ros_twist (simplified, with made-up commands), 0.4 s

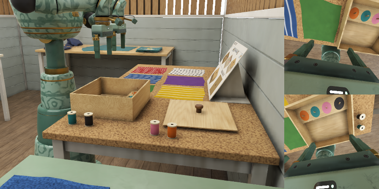R 370 -180 1051, 0 0 -100, 0 -100 0, 110. L 340 68 1051, 0 0 -100, 0 -100 0, 110. Base. Camera 850 -1198 1202, -28 92 -29, 96 29 0

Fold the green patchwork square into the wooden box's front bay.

right_twist: {linear: {x: 0.000, y: 0.000, z: 0.000}, angular: {x: 0.00, y: 0.00, z: 0.00}}
right_gripper: {position: 0.110}
left_twist: {linear: {x: 0.000, y: 0.000, z: 0.000}, angular: {x: 0.00, y: 0.00, z: 0.00}}
left_gripper: {position: 0.110}
cmd_vel: {linear: {x: -0.011, y: -0.030}, angular: {z: 0.105}}
